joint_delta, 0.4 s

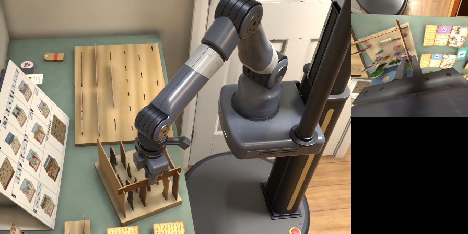R joints -40 40 74 0 66 22, 450 322 163, 0 0 -100, -31 95 0, 16. Torso joints 498. Base. Camera 561 1105 1283, -14 -66 -74, -99 14 6

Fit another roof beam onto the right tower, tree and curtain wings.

R554467501500532401506 B500500500
